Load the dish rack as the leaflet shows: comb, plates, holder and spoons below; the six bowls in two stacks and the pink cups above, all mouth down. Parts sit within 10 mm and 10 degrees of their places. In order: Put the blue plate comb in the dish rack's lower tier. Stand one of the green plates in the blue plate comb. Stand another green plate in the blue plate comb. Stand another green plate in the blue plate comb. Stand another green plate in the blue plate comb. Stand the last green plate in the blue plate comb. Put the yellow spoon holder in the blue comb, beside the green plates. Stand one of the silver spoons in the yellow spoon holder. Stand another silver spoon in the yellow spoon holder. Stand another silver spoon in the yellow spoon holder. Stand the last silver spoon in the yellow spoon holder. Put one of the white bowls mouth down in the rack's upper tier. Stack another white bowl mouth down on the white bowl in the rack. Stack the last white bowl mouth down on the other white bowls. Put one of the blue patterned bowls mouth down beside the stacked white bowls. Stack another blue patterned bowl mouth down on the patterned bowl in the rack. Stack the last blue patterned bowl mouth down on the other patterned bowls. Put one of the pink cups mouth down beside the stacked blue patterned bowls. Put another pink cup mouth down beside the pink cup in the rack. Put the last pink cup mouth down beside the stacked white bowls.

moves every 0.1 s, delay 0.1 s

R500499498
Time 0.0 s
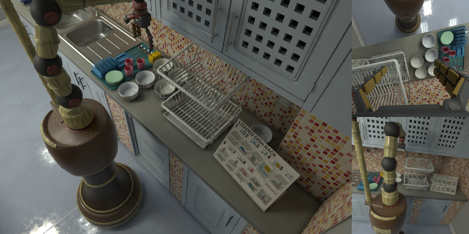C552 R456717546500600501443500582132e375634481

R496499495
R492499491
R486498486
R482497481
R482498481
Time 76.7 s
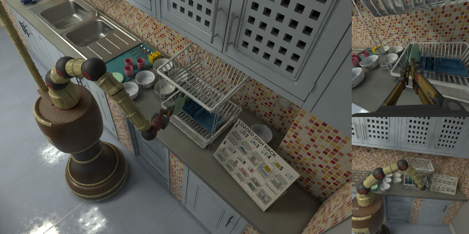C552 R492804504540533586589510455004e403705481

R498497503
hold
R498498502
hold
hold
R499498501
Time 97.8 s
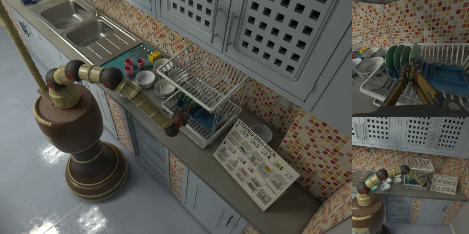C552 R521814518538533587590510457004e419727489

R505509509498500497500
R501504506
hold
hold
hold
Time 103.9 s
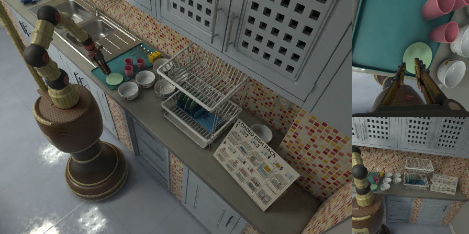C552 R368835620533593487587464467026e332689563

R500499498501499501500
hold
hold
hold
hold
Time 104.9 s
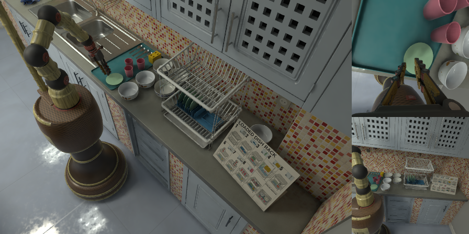C552 R368836620532594488588466467026e333689564

R499506499
R498514498
R498519498
R499517499
R500513498
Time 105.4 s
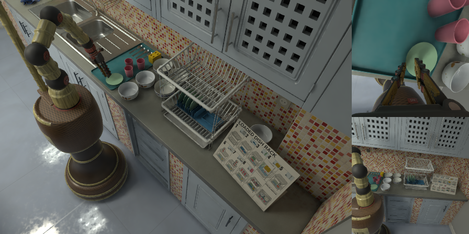C552 R368842620532594488588465467026e333692567

R500509498
R500504498
hold
hold
R500500498500501500474
hold
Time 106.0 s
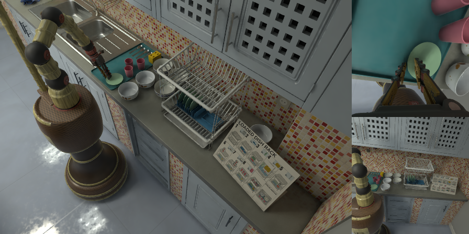C552 R367846619532594488588466467026e334695570

R500500499500500500500
Re499504497
hold
R500499498
R500500498500500499500
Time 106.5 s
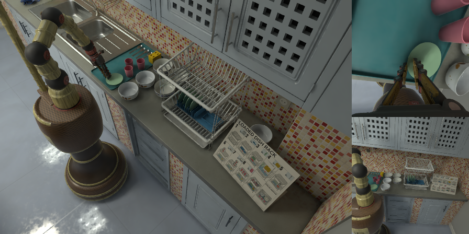C552 R368846620533594488588465467016e333695570

R499499498497500493500
R499498499495500487500
R498497500494500483500
R498494500494500482500
R498488500494500482500
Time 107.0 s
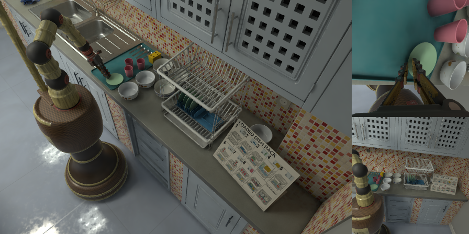C552 R367845620548586482580449470011e329700574

R499480499494500483500
R499467499495500486500
R499455499496500489500
R500455499498500494500
R500464498
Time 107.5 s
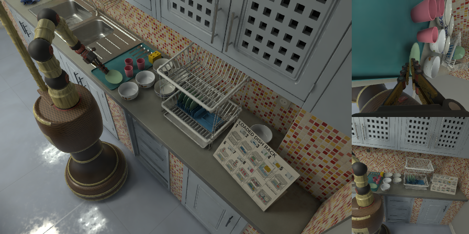C552 R366833620569567474563426476004e322701578

R500479499
hold
hold
hold
R506493489502499500500
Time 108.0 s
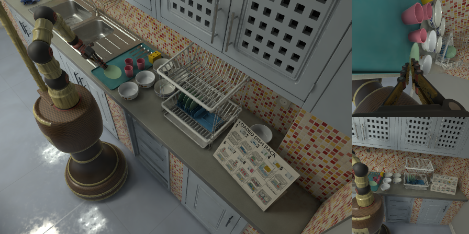C552 R366824620570566473561425477003e322696574

R514488477505499501500
R522483464508498501500
R526481458510498501500
R528481456510498502500
R529482456509499503500
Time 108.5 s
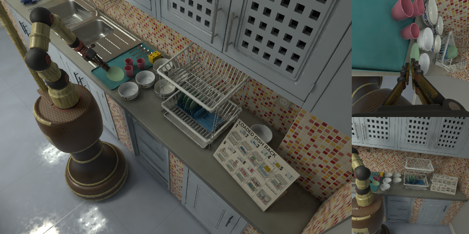C552 R375818607570569483564429470003e325688555

R530483457508499503500
R531484457507499503500
R530487458506500504500
R529489460506500504500
R528490463506500504500
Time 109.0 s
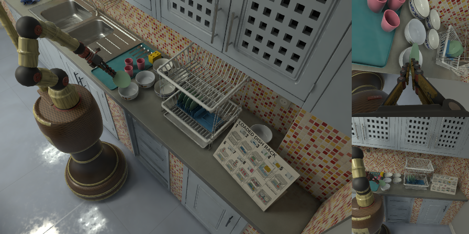C552 R391811585565576496570439462003e323681522

R527492466505500504500
R526493468505500504500
R526494468505500504500
R526495468505500504500e487493513
R525496469504500504500
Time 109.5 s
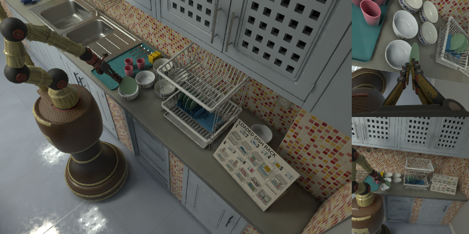C552 R405807567558582506575450457003e311676516

R522496473504500503500
R519497477504500503500
R518497478503500502500
R517497478503500502500
R517497476505499502500
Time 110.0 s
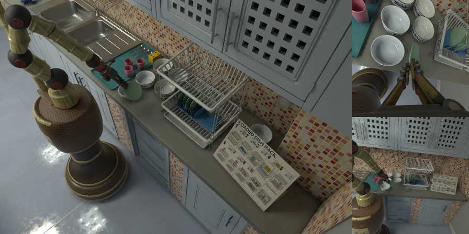C552 R415806555552584513578458454003e318667527

R518497474506499503500
R520497474506499503500e537488499
R523496471507499502500e530498493
R526494464510498501500e532503486
R528494458513497501500e539507478
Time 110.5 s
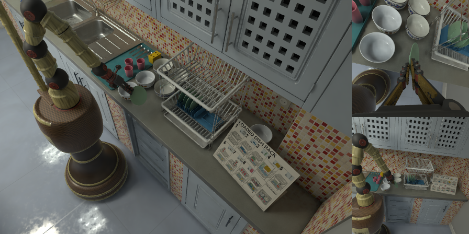C552 R427806541547585524582468452003e338659528

R531494455515496501500e544511470
R532494455515496501500
R533493456516495500500
R533493458517495498500
R533493459518496498500
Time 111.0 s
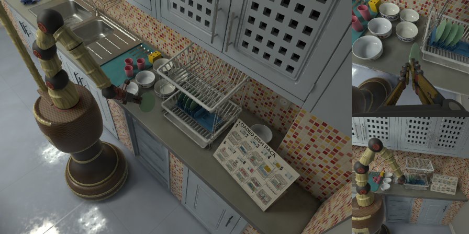C552 R444803518542576550586484452003e361666511

R535493460518497498500
R537494461517497498500
R539496463516498499500
R541496465515499499500
R541496467515500499500
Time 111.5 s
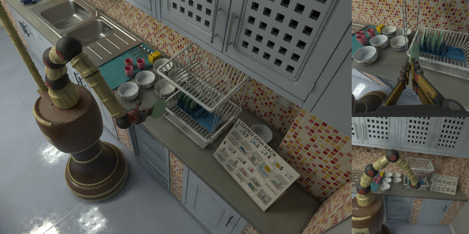C552 R463801497538556574590498456003e382683486

R542497467514501500500
R543498470513501500500
R543499476512501500500
R542501491510501500500
R541502512
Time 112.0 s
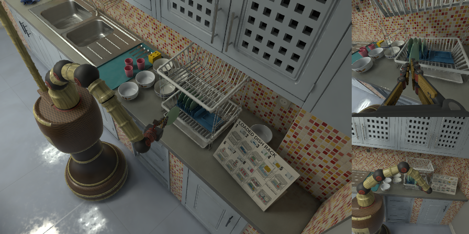C552 R486800479536537586590510458003e398708470

R537502527502502499500
R529501530
R519500522
R509499511
hold
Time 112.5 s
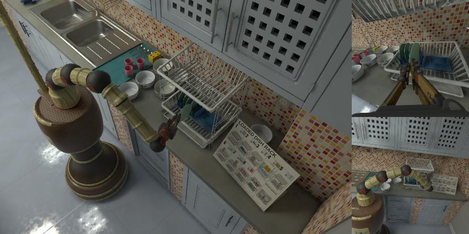C552 R503803488536532587590512458003e407717473

hold
hold
hold
hold
R497497502
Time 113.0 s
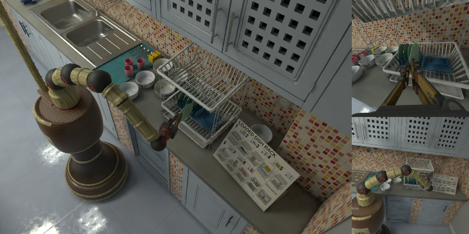C552 R504803489537532587590512458003e408717474

R497497502
R497497502
hold
hold
hold
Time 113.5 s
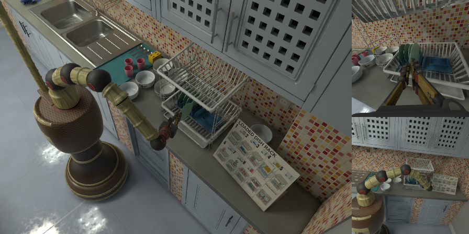C552 R503802490537532587590512458003e407716474

R505500506
R511503513500501500500
R518506521500502500500
R522507525500503499500
R522507523
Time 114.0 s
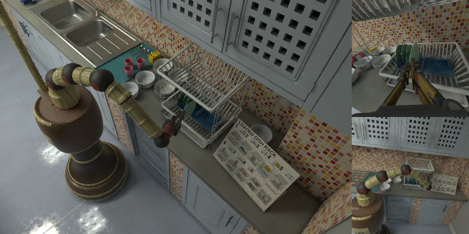C552 R509805496538532587589512456003e410718477

R522507519
R521505517500501500500
R521504516
R518506516
R515510515
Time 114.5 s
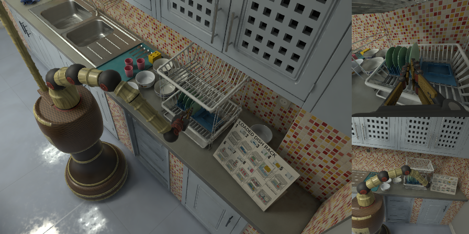C552 R522809506539532586589512455003e417724483

R513512514500501499500
R511511513
R508510511499501498500
R504509509498500497500
R501505506498500498500
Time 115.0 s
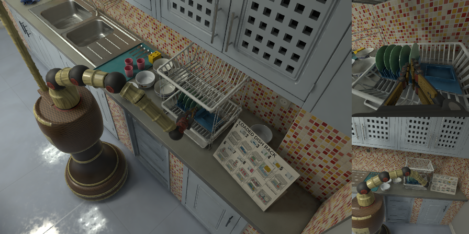C552 R528816513540532586588510454003e422731486

hold
hold
hold
hold
hold
R498498499
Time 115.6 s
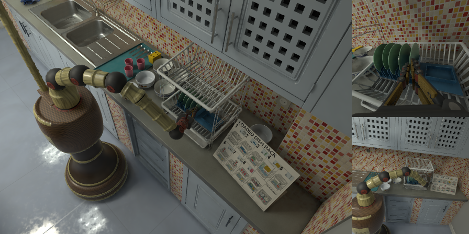C552 R529817514541533585589508454003e422732487

hold
R498497499
hold
hold
R498498500
R498498500500500500510
R498498500500500500509
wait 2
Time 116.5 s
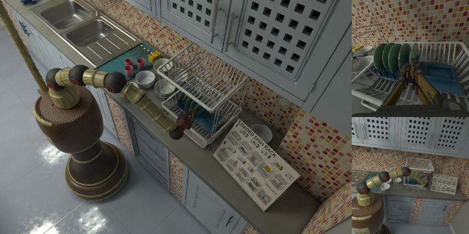C552 R529817514541533585589509454003e422732487

hold
hold
hold
hold
R497497497
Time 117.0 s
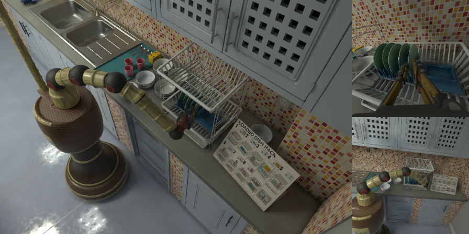C552 R529817514541533585589508454015e422732487

R494494492
R491491484
R487488477
R483484469
R480479461
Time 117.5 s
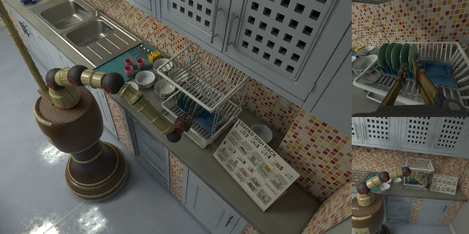C552 R525814506541533585588508454015e420730484

R476478462500500499540
R472481470500500499540
R466487488500500498540
R459495510501499497540
R454500526501499496540
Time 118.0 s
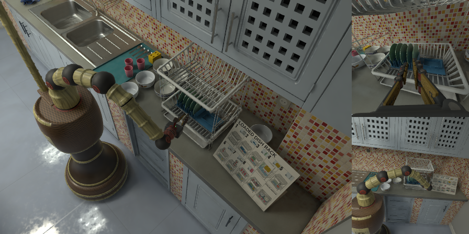C552 R510806492542532585588506453015e411721476

R453502531500499496540
R452502531500499496540
R452503532500499497540
R453503533499498497540
R454503534498497497540
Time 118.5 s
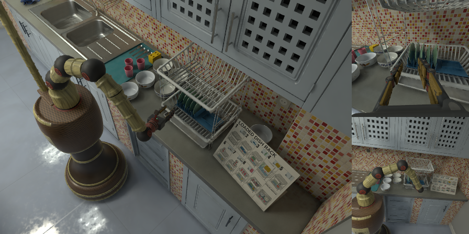C552 R486808508545529585588500453051e402706481

R454503535498497498540
R455504537497496498540
R458504539496496498538
R460504542496495498500
R464504544495494498500
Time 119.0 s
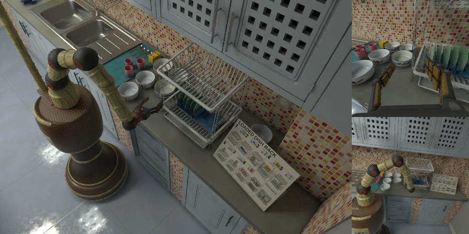C552 R463811527542532585590493458096e395696489

R469504547495493498500
R475504549494492497500
R482504552494492497500
R488504554494491497500
R494504555494490498500
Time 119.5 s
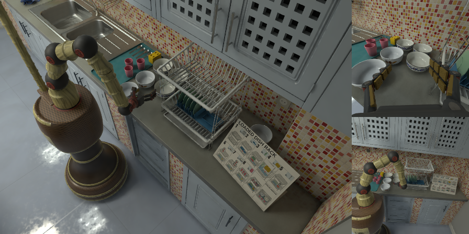C552 R450814553533539586594485470111e392690503

R499505554494489498500
R503504554495488499500
R505504554496488499500
R506504554496487500500
R507505554495487500500
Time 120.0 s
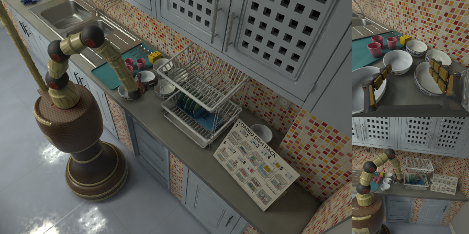C552 R451818582516546587598481492111e397690522

R508504554495486501500
R508504554496486501500
R509504554497486502500
R509505554497485502500
R509505554497485502500
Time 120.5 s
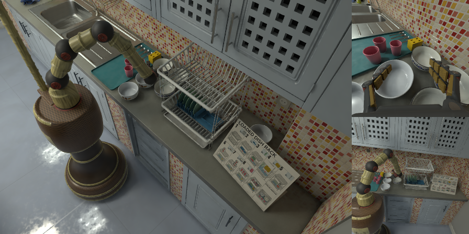C552 R456821611491553584597484520111e404696541

R509505554497485503500
R508504554497485503500
R508504553497484503500
R508505553497484503500
R508505553497485503500
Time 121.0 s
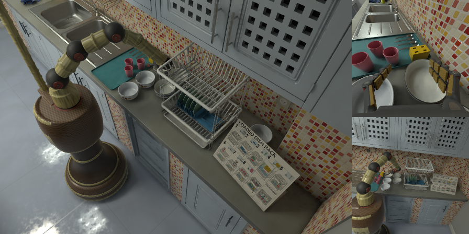C552 R460824637467557575588491546111e413710560

R508505553498485504500
R507504547498486503500
R505503537499489502500
R502500524500494501500
hold
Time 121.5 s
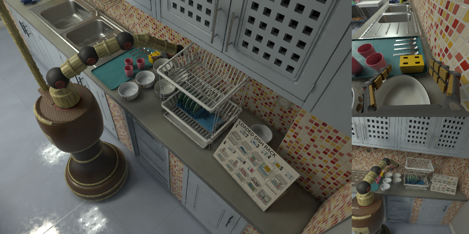C552 R465827665443558558572500570111e421737578

R499497501
hold
R499499499500500500500
hold
hold
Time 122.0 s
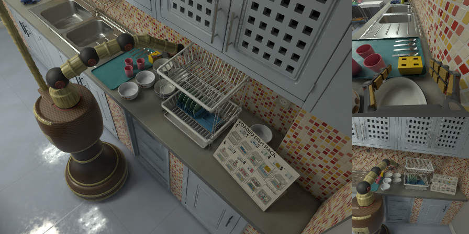C552 R465827666443558558571500570111e421741580

R495503502
R492509504
R488515507
R486517509
R485517511
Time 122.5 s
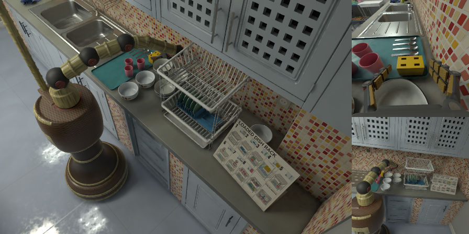C552 R462832668442558558571500570111e421743581

R486516512
R488512510
R491509507
R495504503
hold
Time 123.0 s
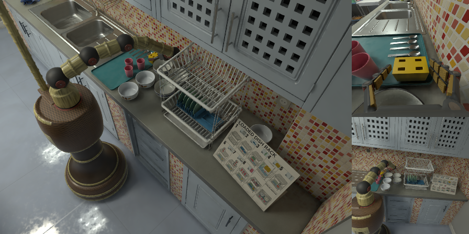C552 R456840673443558558571500570111e419746585

hold
R499497499500500500469
hold
hold
hold
hold
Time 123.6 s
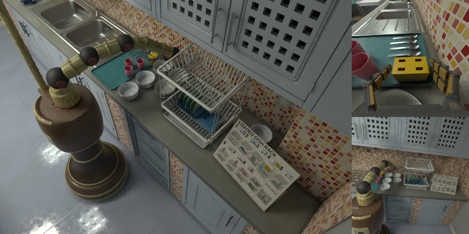C552 R456840674443558558571500570108e419746585

hold
hold
hold
hold
hold
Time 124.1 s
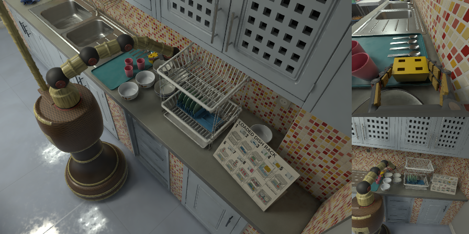C552 R456840674443558558571500570091e419746585

R498497499
R499490499
R499481499
R499470499
R498465499
R499468500
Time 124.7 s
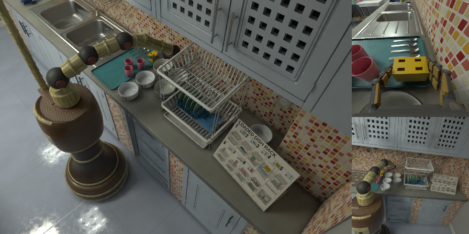C552 R456834673443558558571500570091e418741585

R499476500
R499487500
hold
hold
hold
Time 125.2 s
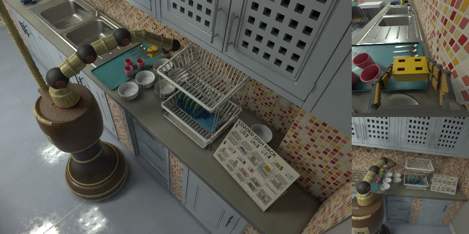C552 R456824674443558558571500570091e416735584

hold
R499497498
hold
R499498498
hold
R498498499
hold
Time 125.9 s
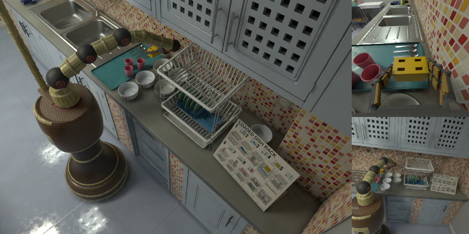C552 R456824673442558558571500570091e416735584

R498495493501502500500
R497490483502506500500
R496483469503511499500
R494478456503514499500
R493477449502516500500
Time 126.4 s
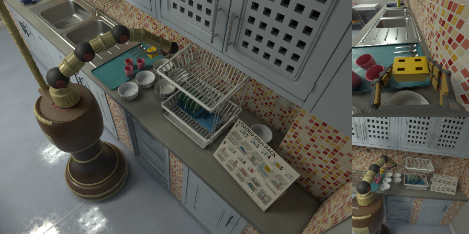C552 R455821667448556565577498564091e414724578

R493480447502517500500
R494484448501516500500
R495487447501516500500
R495490447501516500500
R494492446501516500500
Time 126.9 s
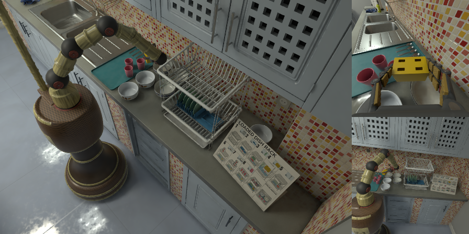C552 R453812639472553580593495536091e405699558

R495493445501516501500
R495495445501516501500
R496497445500516500500
R496498446500516500500
R496499445500516501500
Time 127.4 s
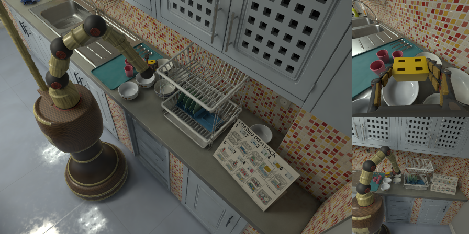C552 R451810609498551586600494505091e395687540

R497500445500516501500
R499500445500517501500
R499500445500517501500
R500499445499516501500
R502499445499516501500
